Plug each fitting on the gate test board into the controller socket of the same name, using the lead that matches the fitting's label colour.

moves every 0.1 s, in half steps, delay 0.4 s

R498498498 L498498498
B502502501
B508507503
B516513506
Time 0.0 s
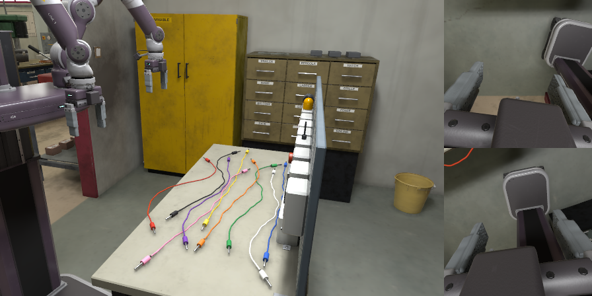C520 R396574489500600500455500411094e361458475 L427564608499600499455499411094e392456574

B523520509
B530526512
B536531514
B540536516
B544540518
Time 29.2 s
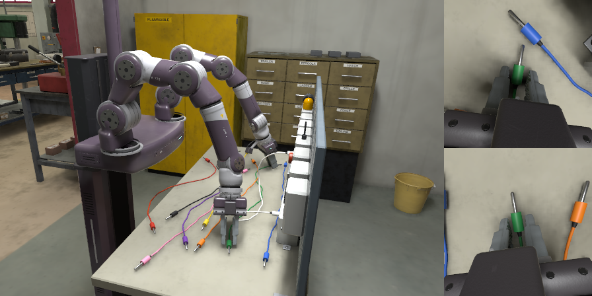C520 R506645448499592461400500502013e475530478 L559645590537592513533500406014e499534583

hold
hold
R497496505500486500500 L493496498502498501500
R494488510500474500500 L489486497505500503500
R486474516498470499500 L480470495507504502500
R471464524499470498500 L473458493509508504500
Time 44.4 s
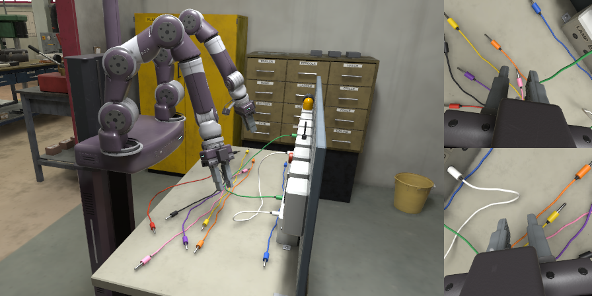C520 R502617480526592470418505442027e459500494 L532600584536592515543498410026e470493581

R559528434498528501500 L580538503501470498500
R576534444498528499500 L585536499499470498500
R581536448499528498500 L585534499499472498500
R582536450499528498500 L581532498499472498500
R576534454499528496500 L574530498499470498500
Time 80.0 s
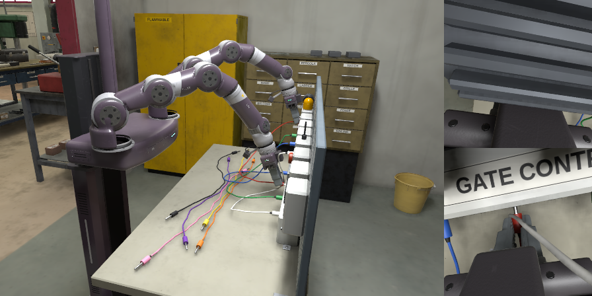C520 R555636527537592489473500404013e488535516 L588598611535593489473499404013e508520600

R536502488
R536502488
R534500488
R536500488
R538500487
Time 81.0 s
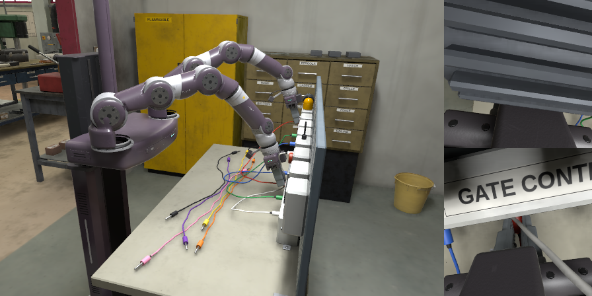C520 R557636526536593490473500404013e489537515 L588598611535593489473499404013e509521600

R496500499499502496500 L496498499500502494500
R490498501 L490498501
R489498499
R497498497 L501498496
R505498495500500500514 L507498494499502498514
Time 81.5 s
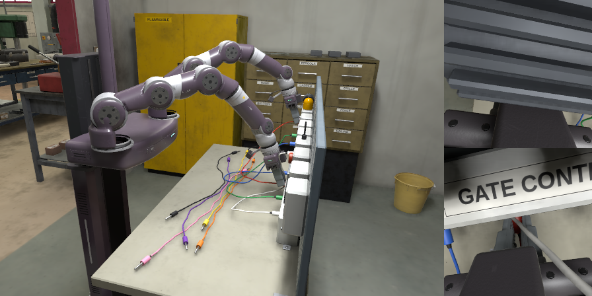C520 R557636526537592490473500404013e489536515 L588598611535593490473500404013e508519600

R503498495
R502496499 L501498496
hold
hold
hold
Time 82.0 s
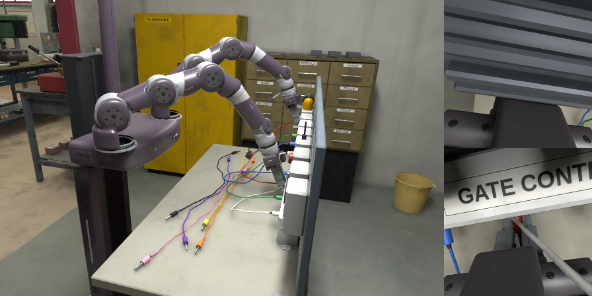C520 R557636525537592490473500404027e488534515 L588598611536593490473500404013e506516600

hold
hold
R496490501 L494490502
R488482503499504498500 L488482501500498500500
R472468510500516500500 L471476502500484500500
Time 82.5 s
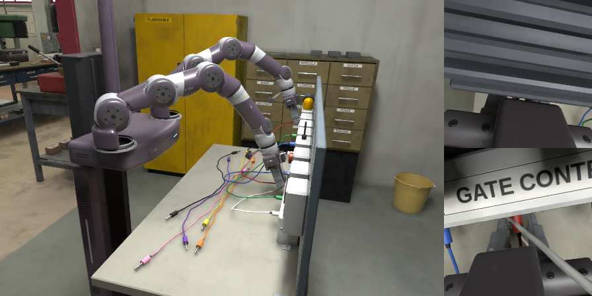C520 R557636526537592490473500404027e488534515 L588599611537592489472500404027e506516600

R457454516500530500500 L454472507499472498500
R439444519500538500500 L436474509499466498500
R425442523500540500500 L425484513500462500500
R417450517500538500500 L421488516501462502500
R413462508500538500500 L420490518501464502500
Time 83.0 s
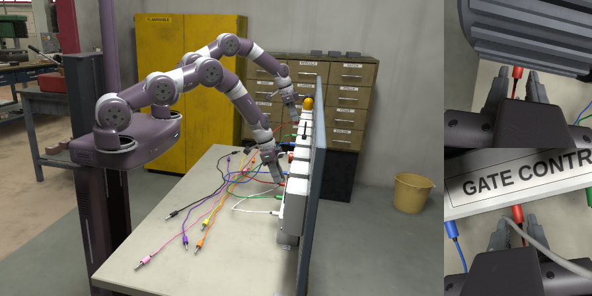C520 R553631527536592486465500406027e486530517 L585595612538592492480500402027e503512600

R411478494500538500500 L420494518501464502500
R405492479501540502500 L420496520500462500500
R409502465501540502500 L423498521500462500500
R420508452500540500500 L423502523501462502500
R434514435500538500500 L434514525501462502500
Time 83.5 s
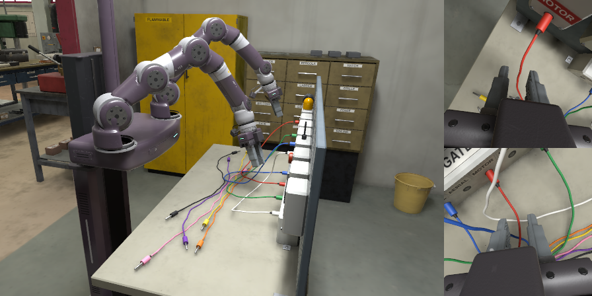C520 R533618532530592474434500425027e474515523 L564591617539592506515500401027e489498597

R445518422501538502500 L446530521501462502500
R451520414501540502500 L459550518500464500500
R454520411500540500500 L469566517500464500500
R454520411500538500500 L473572516500462500500
R454520411498538501500e522502459 L475572515500462500500
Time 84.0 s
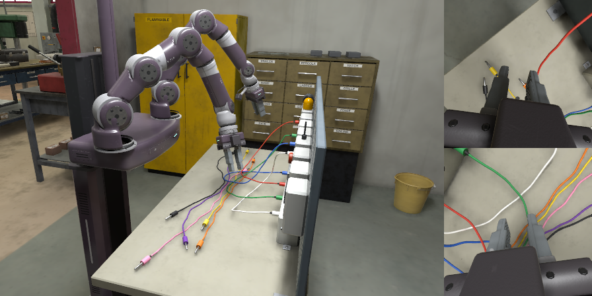C520 R512620519519592466412501453027e468508521 L545593623535592519549500413027e478491595

R454520411498538501500 L475572515502462499500
R454520409500538500500 L475572515502462499500
R454520411500538500500 L475570515501462498500
R458518418498538501500 L479564514499462498500
R468512438498538501500 L486548510500462500500
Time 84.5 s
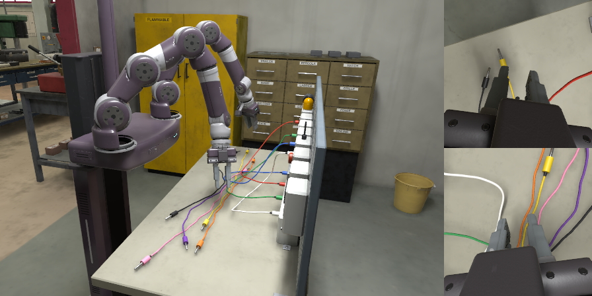C520 R499626495504592461401500489027e472507511 L537613627525592529576500434027e483501597

R483508461500534500500 L491528507502466499500
R493502481500520500500 L494512502502480499500
hold
hold
hold
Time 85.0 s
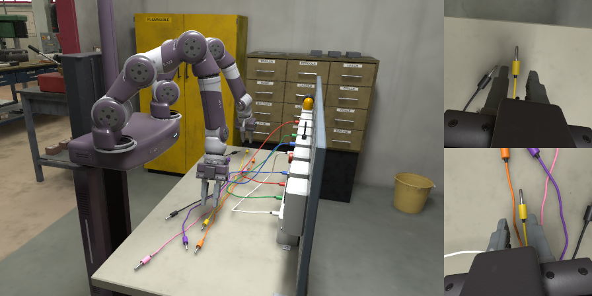C520 R490631475490592463403500525027e476510496 L532630631513592536594500465027e488517598

R498500499
hold
L500498500
L500498500
hold
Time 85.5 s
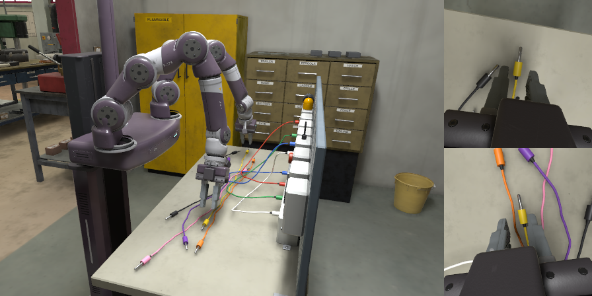C520 R489631474488592463405500531027e477510494 L532631631511592538596500471027e489519597

hold
R496514499499500498494 L499512498500498500500
R492530500499498498500 L499528498
R492542500500496500500 L501540498499498498500
R492548500500496500500 L501546498499496498500
R494542502 L499542496
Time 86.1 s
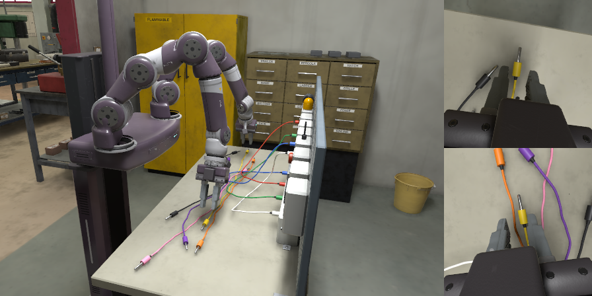C520 R489631473488592463405500530027e477511494 L532631631511592538596500471027e489519598

R496532501 L497530497
R498518499 L498516499
R498508499 L498508499e507508504
Le505502503
R498508499
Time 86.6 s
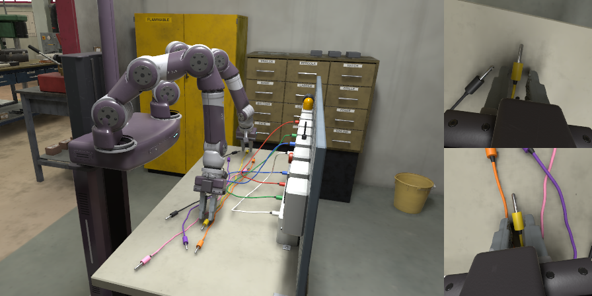C520 R488642474489592462404500528021e481520495 L532642631510592538596500473027e492528598

hold
R497508497501500502479 L498498499500500500473
hold
R493508498
R493508498502500501500
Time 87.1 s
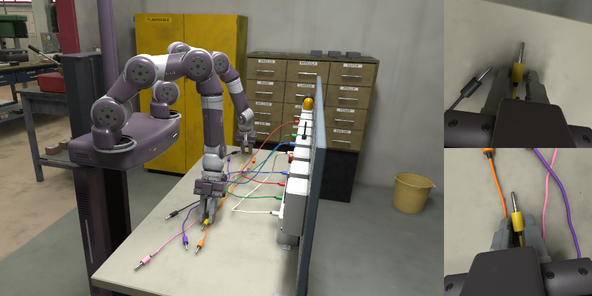C520 R488644474490592462404501528021e481522495 L532645631511592538596500473027e494531598

hold
hold
R495502504 L496492495
R496494509e494496508 L495484489500502500500
R499478513500494500500e480484510 L487472485499508498500
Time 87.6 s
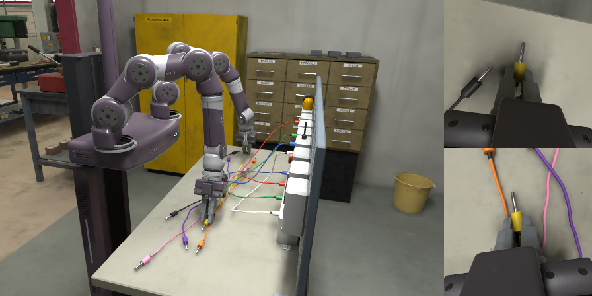C520 R488644474490592462404501528013e480522495 L532645631510592538596500473013e493531598

R504460515499488498500e468468513 L477460484499512498500e486482494
R508444506499482496500e464452504 L459444493499516496500
R512434490499480496500e459446493 L443434505499520496500
R514430482499480496500e454446486 L435434506500522500500
R515436479498478494500 L437438497501522502500
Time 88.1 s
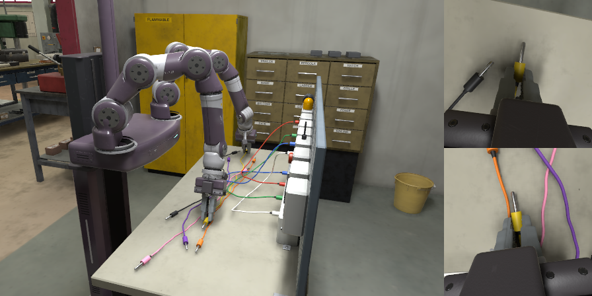C520 R488642476491592462404501526013e478521496 L531642629512592537596499470013e491528597

R513456480498478494500 L456452469501520502500
R512476482498478494500 L475466439501520502500
R511492487500478494500 L488474414498522501500
R509500489501480496500 L493480402498522499500
R507500488501480496500 L497482399495522497500
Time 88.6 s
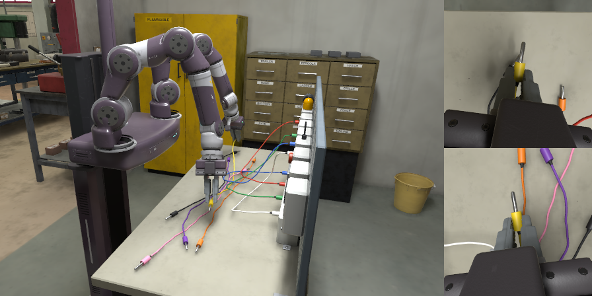C520 R492626474501592461401505510013e466507495 L519627628520592534589497455013e473511596

R509500487501478496500 L498482397495524495500
R507498490504478501500e483502484 L496482397495524495500
R507498490508478506500 L498482397495522497500
R509498487511476509500e499496488 L498482397493522496500e505472467
R507500488510476512500 L499480399490522494500
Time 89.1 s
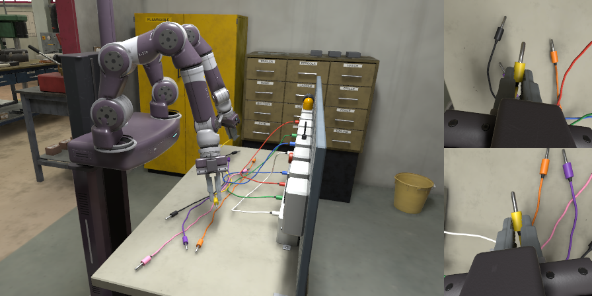C520 R495622471513592462401510489013e461505491 L514618609527592529578497438013e464504585

R509500487510478514500 L498480397490522494500
R507498488511478516500 L498480397490524494500
R507498488510478514500 L497480399491524496500
R506500490511478509500 L497482401493522498500
R506498492514480504500 L498484418496518499500
